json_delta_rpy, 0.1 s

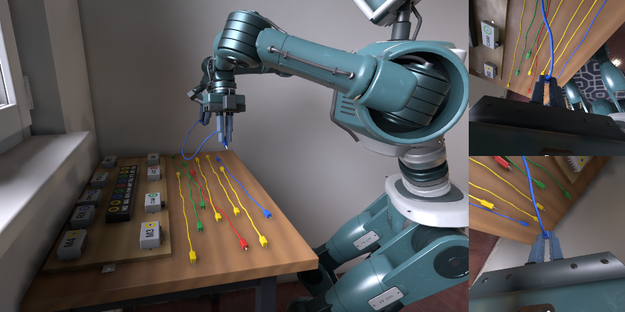R 595 -248 929, 28 -32 -91, 93 -16 34, 11. L 445 17 936, -8 25 -97, -77 -63 -10, 11. Base. Camera 222 841 1155, 22 -93 -30, -97 -23 0

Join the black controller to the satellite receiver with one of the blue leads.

{"right": {"grip": 0.00}, "left": {"grip": 0.00}, "base": {"forward": 6.4, "left": -9.6, "turn_left": 1.7}}
